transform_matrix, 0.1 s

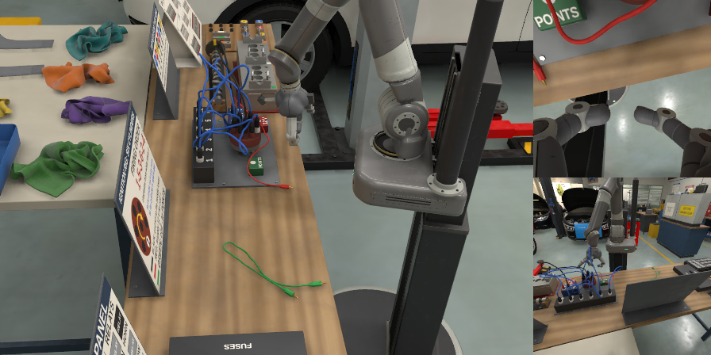R 347 -165 94, -16 -8 -98, -1 -100 8, 28, tips 0 -26 158, 30 125 156, 0 25 160, -30 122 159. Base. Camera 198 1501 1171, 11 -79 -60, -99 -17 3
matrix: 0.987 -0.014 -0.160 0.347 -0.027 -0.997 -0.079 -0.165 -0.158 0.082 -0.984 0.094; gripper: 0.028; thumb: 0.000 -0.026 0.158; index: 0.030 0.125 0.156; middle: 0.000 0.025 0.160; ring: -0.030 0.122 0.159
base: 0.000 0.000 0.000

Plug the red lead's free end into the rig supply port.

matrix: 0.966 0.057 -0.253 0.333 0.028 -0.993 -0.119 -0.117 -0.258 0.107 -0.960 0.081; thumb: 0.000 -0.027 0.157; ring: -0.030 0.126 0.156
